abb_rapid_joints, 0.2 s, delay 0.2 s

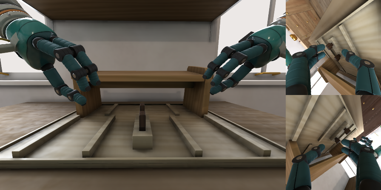R joints 68 94 -32 120 -51 52 85, 456 -163 125, 10 76 -65, -69 52 50, 42, tips 0 -31 145, 12 29 147, -12 29 146. L joints 106 93 -74 128 -49 48 98, 404 110 114, -5 -71 -70, 58 55 -60, 42, tips 0 30 145, 12 -29 146, -12 -29 146. Torso joints 355. Base. Head 0 8. Camera 184 0 136, 99 0 -14, 0 -100 0
T_ROB_R: MoveAbsJ [67.7,93.6,-32.1,120.2,-50.9,52.5,84.6], vmax, fine, tool0;
T_ROB_R: g_MoveTo 42.5;
T_ROB_R: Set_thumb [0.0,-30.6,145.2];
T_ROB_R: Set_index [11.5,29.0,146.6];
T_ROB_R: Set_middle [-11.5,28.9,146.3];
T_ROB_L: MoveAbsJ [106.1,93.0,-73.6,127.7,-48.8,47.9,98.4], vmax, fine, tool0;
T_ROB_L: g_MoveTo 42.1;
T_ROB_L: Set_thumb [0.0,30.2,145.2];
T_ROB_L: Set_index [11.5,-29.2,146.2];
T_ROB_L: Set_middle [-11.5,-28.8,146.4];
Set_torso [355.0];
Set_base [0.0,0.0,0.0];
Set_head [0.0,8.0];

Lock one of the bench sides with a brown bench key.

T_ROB_R: MoveAbsJ [71.7,84.6,-34.3,123.6,-67.2,49.3,70.8], vmax, fine, tool0;
T_ROB_R: g_MoveTo 43.8;
T_ROB_R: Set_thumb [0.0,-31.6,145.4];
T_ROB_R: Set_index [11.5,30.0,146.7];
T_ROB_R: Set_middle [-11.5,30.2,146.4];
T_ROB_L: MoveAbsJ [104.7,85.4,-72.7,130.6,-62.4,39.1,85.1], vmax, fine, tool0;
T_ROB_L: g_MoveTo 43.6;
T_ROB_L: Set_thumb [0.0,31.4,145.4];
T_ROB_L: Set_index [11.5,-30.6,146.3];
T_ROB_L: Set_middle [-11.5,-30.2,146.6];
Set_base [-0.1,0.1,0.0];
